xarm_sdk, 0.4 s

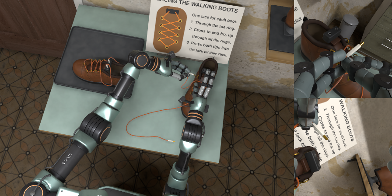R 686 -234 980, 100 0 0, 0 -26 97, 126, tips 0 -74 146, 12 71 147, -12 71 147. L 715 -160 949, 20 -84 -50, -88 -38 28, 0, tips 0 6 146, 12 -4 148, -12 -2 148. Base. Camera 108 -132 2144, 35 8 -93, 25 -97 1
right.set_servo_cartesian([685.6, -233.6, 980.3, 89.9, -15.0, 90.3])
right.set_gripper_position(850)
right.move_thumb(0.0, -73.9, 146.0)
right.move_index(11.5, 71.3, 147.3)
right.move_middle(-11.5, 71.5, 147.2)
left.set_servo_cartesian([714.8, -160.1, 948.6, 150.6, -55.0, -42.0])
left.set_gripper_position(0)
left.move_thumb(0.0, 6.2, 146.5)
left.move_index(11.5, -4.2, 147.9)
left.move_middle(-11.5, -2.3, 147.7)
base.move(0.0, 0.0, 0.0)

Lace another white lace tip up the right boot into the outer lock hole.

right.set_servo_cartesian([685.5, -233.4, 983.6, 89.9, -15.0, 90.3])
right.set_gripper_position(726)
right.move_thumb(0.0, -62.5, 145.4)
right.move_index(11.5, 60.9, 146.4)
right.move_middle(-11.5, 61.7, 146.5)
left.set_servo_cartesian([714.8, -160.0, 948.6, 150.6, -55.1, -42.0])
left.set_gripper_position(3)
left.move_thumb(0.0, -0.2, 144.4)
left.move_index(11.5, 1.0, 145.8)
left.move_middle(-11.5, 2.7, 145.6)
base.move(0.1, -0.2, 0.0)
